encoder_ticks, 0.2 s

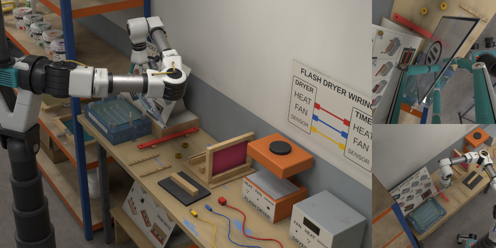R joints 74 62 -61 106 -99 104 78, 485 -300 273, 9 -5 -99, -79 61 -10, 30, tips 0 12 192, 17 19 200, -17 19 200. Torso joints 475. Base. Camera -1400 -1221 1331, 81 31 -50, 37 -93 1
2894,2758,1353,3254,920,3236,2930,30,0,12,192,17,19,200,-17,19,200,475,0,0,2048

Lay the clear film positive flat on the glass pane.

2928,2629,1323,3177,885,3255,2951,32,0,29,181,17,9,199,-17,9,199,475,0,0,2048
